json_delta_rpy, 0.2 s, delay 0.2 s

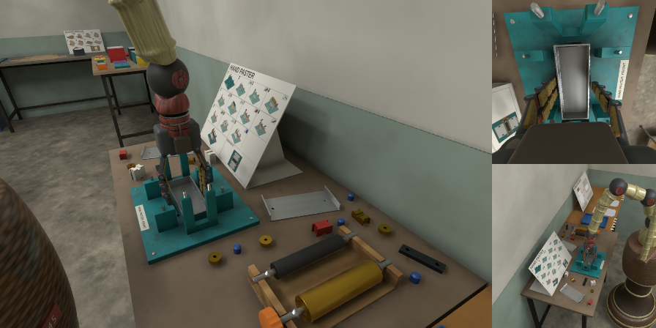R 366 321 44, 0 -1 -100, -92 -39 0, 78. Base. Camera 484 -253 433, 5 87 -49, 100 -7 -3

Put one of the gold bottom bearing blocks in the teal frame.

{"arm": {"position": {"x": 0.2, "y": 0.9, "z": 13.2}, "rotation": {"roll": -0.1, "pitch": 0.1, "yaw": 0.5}, "grip": 0.29}}
